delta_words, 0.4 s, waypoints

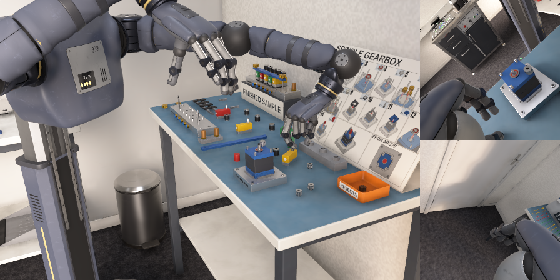R -25 193 729, 0 100 0, 87 0 -49, 96, tips 15 -12 123, 21 106 124, 4 106 125, -13 107 122, -28 104 102. L 208 446 1041, -1 100 1, 97 1 24, 23, tips 15 -28 124, 24 -66 126, 6 -66 125, -10 -41 65, -22 -39 60. Base. Camera 575, -2 38 92, 100 5 0

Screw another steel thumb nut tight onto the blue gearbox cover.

R up 1 away 1 L right 26 down 50 near 22 ccw 44 tipright 1 open 1t500500500i500501500m500500499r500500500l500500500 B500500500
